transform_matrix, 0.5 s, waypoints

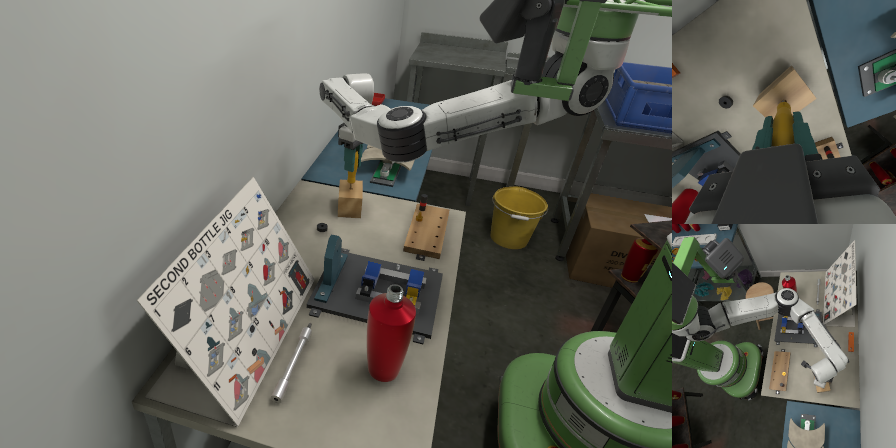R 818 -118 152, 0 0 -100, -27 -96 0, 27. Base. Camera 530 1092 797, 22 -79 -57, -96 -29 4
matrix: 0.963 -0.268 0.000 0.818 -0.268 -0.963 0.001 -0.118 0.000 -0.001 -1.000 0.152; gripper: 0.027
base: 0.000 0.000 0.000

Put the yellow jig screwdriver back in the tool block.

matrix: 0.963 -0.269 0.002 0.819 -0.269 -0.963 -0.003 -0.119 0.003 0.002 -1.000 0.151; gripper: 0.046
